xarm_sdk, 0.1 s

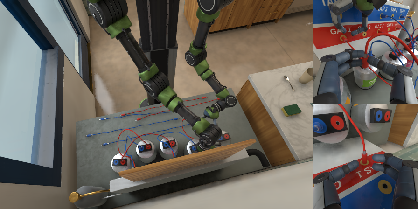R 603 195 280, 11 52 -85, -17 85 50, 27, tips 0 -23 130, 12 22 131, -12 21 131. L 475 193 265, 84 -53 -16, -54 -84 -5, 6, tips 0 12 126, 12 -11 130, -12 -13 130. Base. Camera 764 -106 1250, -46 4 -89, 14 99 -3
right.set_servo_cartesian([603.0, 194.9, 280.2, 149.7, 10.5, -174.7])
right.set_gripper_position(184)
right.move_thumb(0.0, -23.0, 129.9)
right.move_index(11.5, 21.9, 130.6)
right.move_middle(-11.5, 21.0, 130.7)
left.set_servo_cartesian([474.8, 193.2, 265.0, -162.5, -80.3, -49.9])
left.set_gripper_position(42)
left.move_thumb(0.0, 11.5, 126.4)
left.move_index(11.5, -10.8, 130.1)
left.move_middle(-11.5, -12.9, 130.5)
base.move(0.0, 0.0, 0.0)

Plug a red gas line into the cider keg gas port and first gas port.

right.set_servo_cartesian([576.9, 175.8, 324.3, 149.6, 10.3, -174.5])
right.set_gripper_position(177)
right.move_thumb(0.0, -22.8, 129.6)
right.move_index(11.5, 20.9, 130.6)
right.move_middle(-11.5, 21.7, 131.1)
left.set_servo_cartesian([523.8, 171.4, 271.2, -163.4, -80.3, -48.5])
left.set_gripper_position(0)
left.move_thumb(0.0, -2.1, 117.8)
left.move_index(11.5, 1.8, 122.6)
left.move_middle(-11.5, 0.7, 122.9)
base.move(-0.3, -0.1, 0.0)
